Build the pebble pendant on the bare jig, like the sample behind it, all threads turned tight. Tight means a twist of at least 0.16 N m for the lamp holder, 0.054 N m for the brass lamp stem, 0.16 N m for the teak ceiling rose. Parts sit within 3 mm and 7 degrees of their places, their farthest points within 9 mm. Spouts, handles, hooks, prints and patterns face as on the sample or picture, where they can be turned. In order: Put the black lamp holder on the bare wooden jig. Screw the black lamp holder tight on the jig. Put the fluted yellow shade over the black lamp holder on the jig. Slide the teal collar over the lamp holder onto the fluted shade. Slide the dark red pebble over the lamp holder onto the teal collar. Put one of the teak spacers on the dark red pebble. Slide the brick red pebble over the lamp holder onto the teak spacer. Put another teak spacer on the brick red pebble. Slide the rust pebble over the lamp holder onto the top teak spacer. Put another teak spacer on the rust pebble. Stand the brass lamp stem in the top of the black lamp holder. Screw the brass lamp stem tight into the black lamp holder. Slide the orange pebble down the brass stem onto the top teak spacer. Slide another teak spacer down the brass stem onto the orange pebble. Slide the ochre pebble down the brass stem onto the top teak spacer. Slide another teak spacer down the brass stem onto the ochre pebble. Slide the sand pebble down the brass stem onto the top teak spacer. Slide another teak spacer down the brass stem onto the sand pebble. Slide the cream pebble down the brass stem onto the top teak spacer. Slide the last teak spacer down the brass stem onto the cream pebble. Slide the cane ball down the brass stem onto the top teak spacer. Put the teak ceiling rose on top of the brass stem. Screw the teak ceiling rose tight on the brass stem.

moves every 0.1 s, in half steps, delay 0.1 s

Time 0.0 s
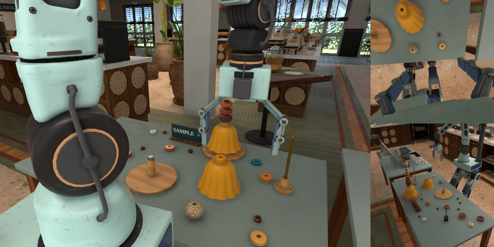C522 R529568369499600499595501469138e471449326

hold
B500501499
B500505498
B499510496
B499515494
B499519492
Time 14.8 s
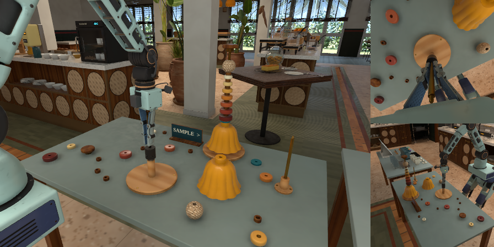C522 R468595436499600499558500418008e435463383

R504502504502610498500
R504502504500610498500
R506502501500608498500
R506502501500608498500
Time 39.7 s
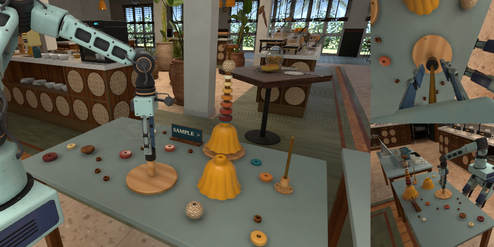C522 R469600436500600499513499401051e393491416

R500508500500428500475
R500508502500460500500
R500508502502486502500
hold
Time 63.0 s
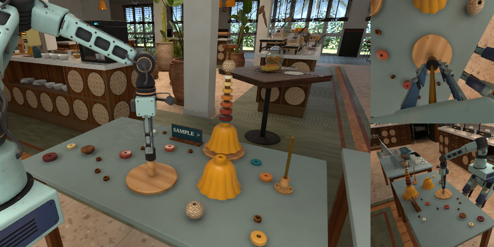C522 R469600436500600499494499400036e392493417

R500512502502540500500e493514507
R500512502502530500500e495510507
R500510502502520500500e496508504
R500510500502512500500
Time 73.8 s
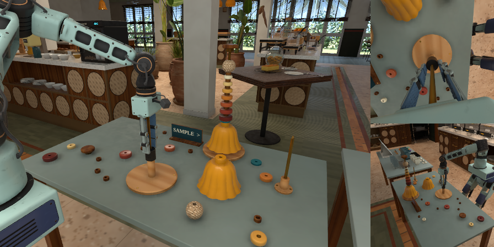C522 R469600436499600499453499412036e390496419

R500512500502586500500e483532512
R500512500502594500500e485532512
R500512500502594498500e487532512
R498512500500580498500e487528510
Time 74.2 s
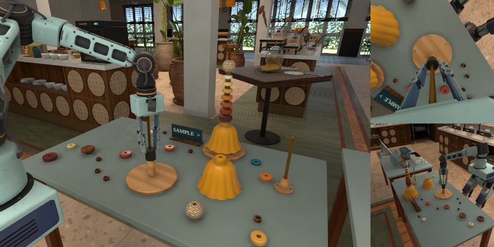C522 R469600436499600499409499459036e388502421

R498512500500568498500e489522507
R498512500500566498500e489522505
R498512500500564498500e489522505
R498512500500554498500e491522505
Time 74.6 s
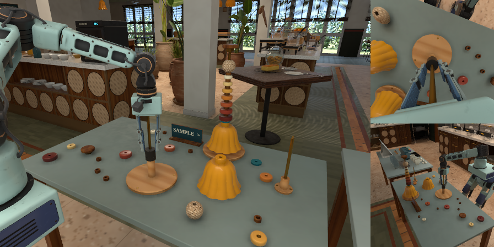C522 R469600436499600500400499505036e387506422

R498512500500542498500e491518505
R498512500500530498500e492512503
R498512500500520498500e492512503
R498512500500512498500
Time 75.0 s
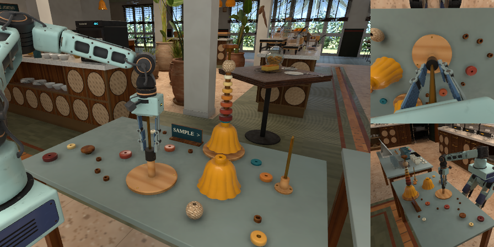C522 R469600436499600500404499528036e386507423

R498512500500508498500
hold
hold
R498504500500502498511
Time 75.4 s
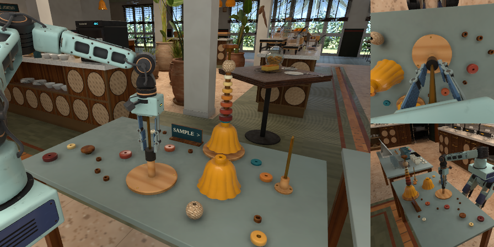C522 R469600436499600500405499530036e386507423

R498496500500496498515
R498496500500472498500
R498496502502444498500e497488494
R500498504502416500500
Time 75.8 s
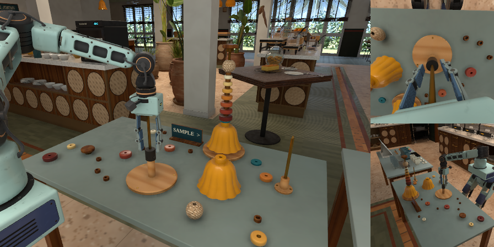C522 R469600436500600499401500516051e386506422

R500500502500400500500
R500498500500392498500e509470489
R500498500500392498500
R500500500500394500500e513470488
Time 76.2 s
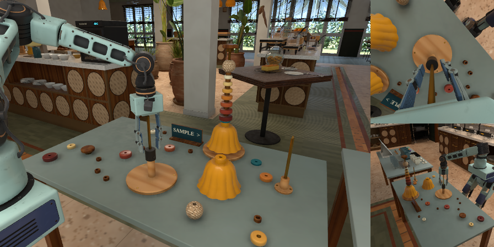C522 R469600436501600499423500437051e388499420

R502500502500392500500
R500500500500390500500e519468486
R500500500500392500500
R500500500500392500500e520468484
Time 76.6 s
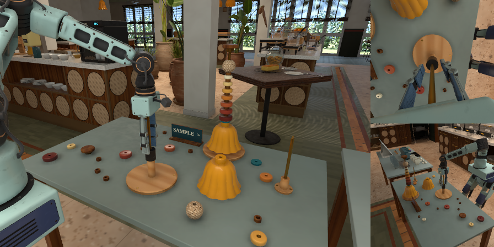C522 R469600436500600500493500400051e392492416

R500500500500392500500
R500500500500390500500e522468483
R500500500500390500500
R500500500498392500500
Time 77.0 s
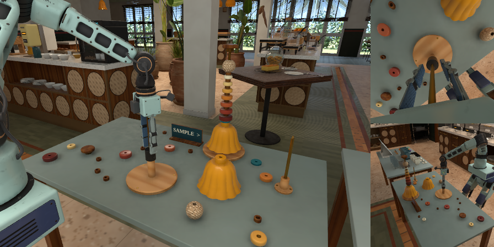C522 R469600436500600500568500426051e397485413

R500500500500394498500e526472479
R500500500500394500500
R500500500500390500500
R502500502500390500500e530472479
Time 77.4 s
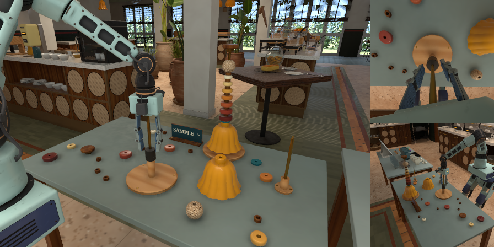C522 R469600436500600500600500498051e404478408

R500500500500390500500
R500500500500392500500
R500500498500394500500e528480479
R500500498500392498500
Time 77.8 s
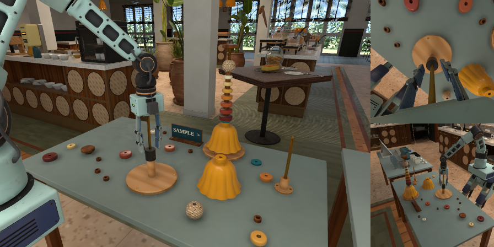C522 R469600436499600500571501571051e411473403

R500500500500390498500
R502500500500392500500e532484480
R500500500500396500500
R498500500500408500500
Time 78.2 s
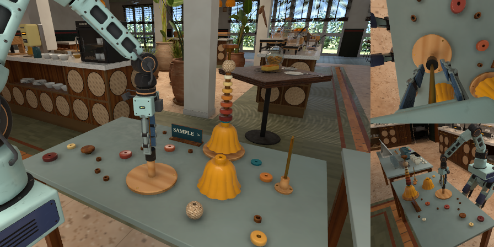C522 R468600436500600499497501600051e417469398

R500500500500426500475e539486473
R502500500500458500500
R502500500500486500500
hold
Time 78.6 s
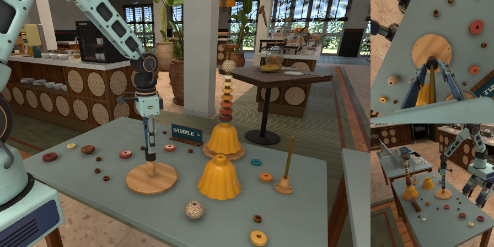C522 R469600436500600500463500593037e422468395

hold
hold
hold
hold
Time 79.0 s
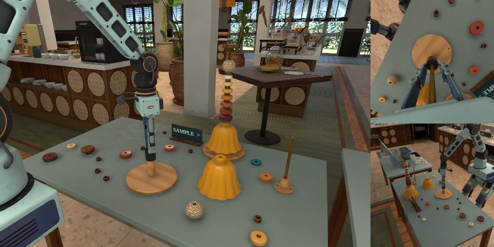C522 R469600436500600500463500593036e422467395

R498500500500530500500
R498502500500562500500
R498502500500588500500
R498502500500604500500
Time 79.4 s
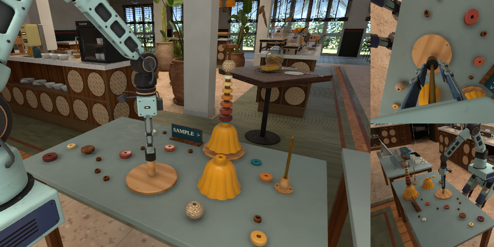C522 R469600436500600499502501600036e420468397

R498502500500610500500e468514522
R498502500500612500500
R498500502500612500500e465518526
R498500502502610500500
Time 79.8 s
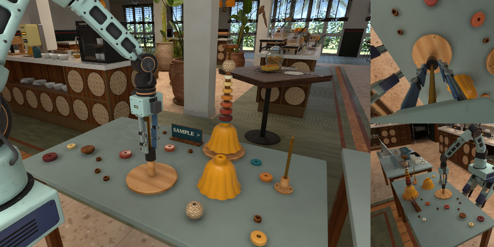C522 R469600436500600499575501566036e413472401

R498500502502610500500e464522524
R498500502502610500500
R498500502500604500500e466526524
R500500502500596500500
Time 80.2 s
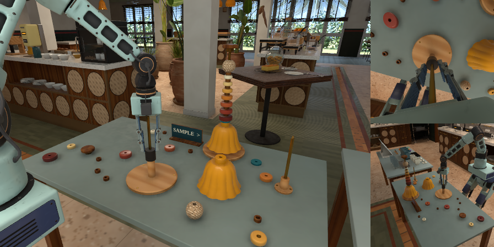C522 R469600436500600499600500491036e406476406

R500500502500584500500
R500500502500578500500e476522519
R500500502502574500500
R500500502502572500500
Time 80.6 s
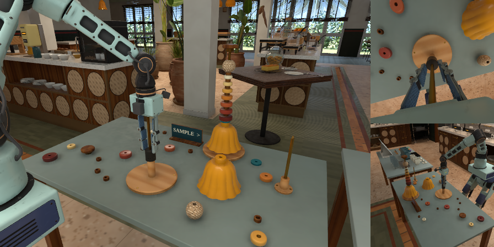C522 R469600436500600499581499441036e402480409

R500500502500568500500e479522514
R500500502502570500500
R500500502502570500500
R500500502502570500500e481524514
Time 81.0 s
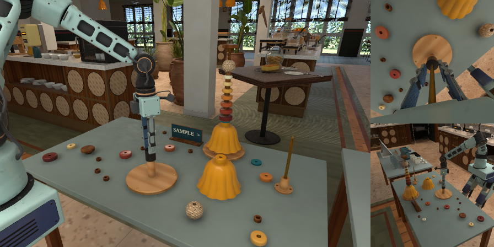C522 R469600436500600499534499406036e397485413

R500500502502568500500
R500500502502570500500
R502500502502570500500
R502500502502570500500e485522512
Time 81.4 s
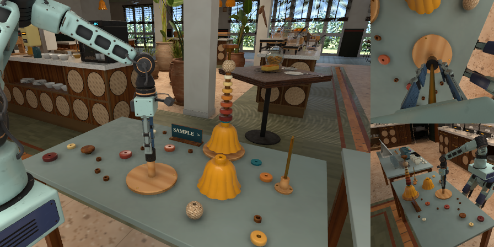C522 R469600436500600499483499401036e393490416

R500500500502570500500
R500500500502568500500
R500500500500492500500e502498500
hold
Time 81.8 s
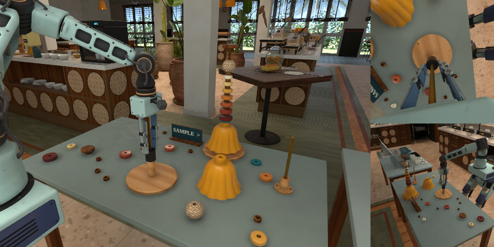C522 R469600436500600499454499411036e392493417

hold
hold
hold
R500500500500504500500
R500500500502510500500
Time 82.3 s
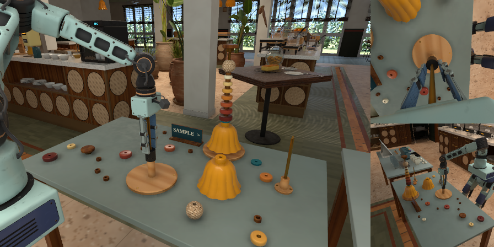C522 R469600436500600499460499408036e392493417

R500500500502512500500
R500500500502510500500
hold
hold
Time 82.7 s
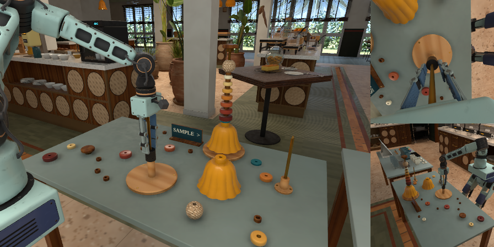C522 R469600436500600499455499411036e392493417

R500500500502504500521
hold
hold
hold
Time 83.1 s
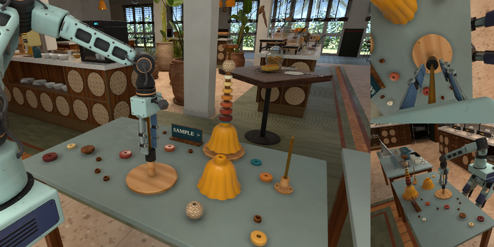C522 R469600436500600500454500411058e392493417

hold
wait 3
R509490495
R525478491500498500500
R549466486500494500500
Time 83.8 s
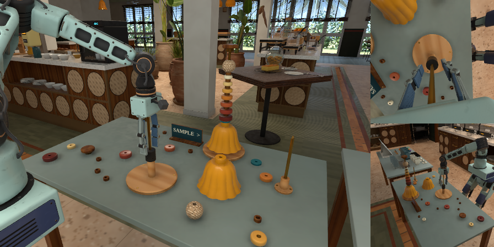C522 R470599435500600500454500411057e393491417

R570462482498488500500e553494504
R596462479498480498500e573498506
R610468479500474498505e591502506
R617476481500470500500e599506503
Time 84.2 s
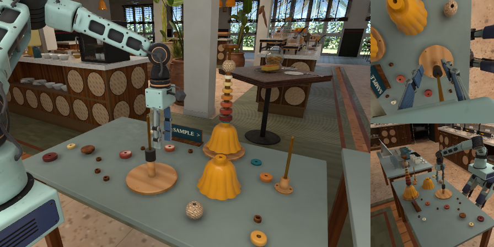C522 R487591432500600499464499407057e409491417

R619486483500470500505e605514500
R619496483500470498500e606522496
R615504483500474498500e600528493
R603510486502480498500e591532490
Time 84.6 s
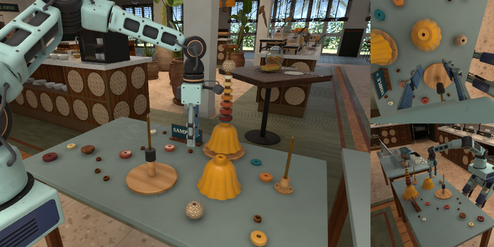C522 R513589428500600499486499401064e432495417

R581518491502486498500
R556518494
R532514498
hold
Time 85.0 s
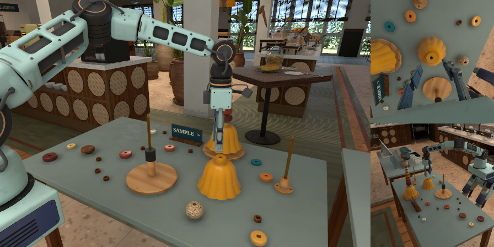C522 R529592426500600499495499400064e444501415

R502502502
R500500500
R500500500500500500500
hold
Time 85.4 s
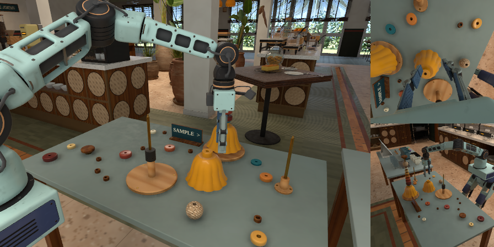C522 R529593426501600499495499400064e444501415

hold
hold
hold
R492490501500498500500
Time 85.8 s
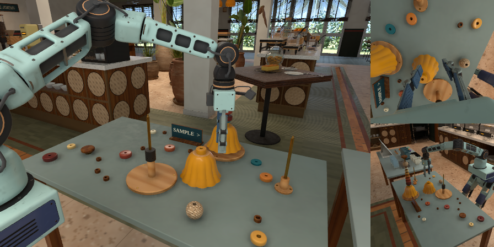C522 R529593426500600499495499400064e444501415

R485480506502496500500
R482472520502484498500
R482474532500472498500
R476498535498474498500
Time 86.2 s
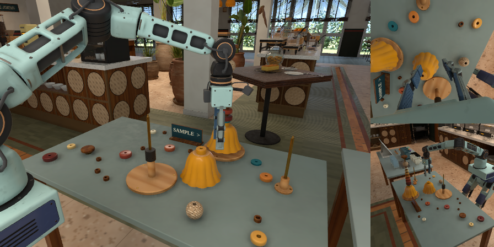C522 R526588429502600500503500400064e441497415

R470524534500484500500e476510515
R473530525500494500500
R483520512
R492508503
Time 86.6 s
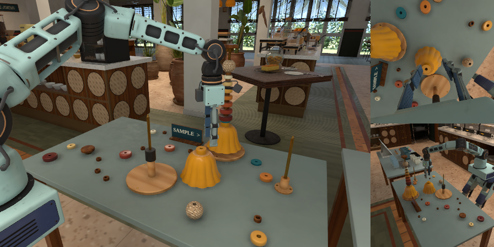C522 R521592435502600500513500401064e437499417

hold
hold
hold
hold
R498490498
